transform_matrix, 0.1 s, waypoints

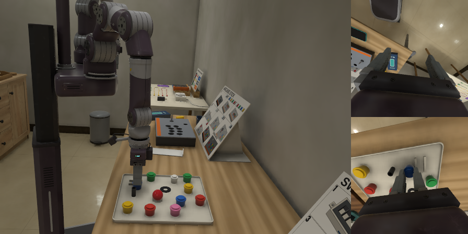R 127 -502 899, 0 0 -100, 33 94 0, 23. L 234 371 1169, 0 0 -100, 0 100 0, 94. Base. Camera -138 -1321 1380, 41 87 -28, 91 -41 7
right matrix: -0.944 0.329 0.001 0.127 0.329 0.944 0.000 -0.502 -0.001 0.001 -1.000 0.899; gripper: 0.023
left matrix: -1.000 0.000 -0.001 0.234 0.000 1.000 0.002 0.371 0.001 0.002 -1.000 1.169; gripper: 0.094
base: 0.000 0.000 0.000

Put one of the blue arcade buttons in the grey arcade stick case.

right matrix: -0.944 0.329 0.002 0.127 0.329 0.944 -0.001 -0.501 -0.002 -0.001 -1.000 0.927; gripper: 0.000
left matrix: -1.000 0.000 -0.001 0.234 0.000 1.000 0.001 0.370 0.001 0.001 -1.000 1.169
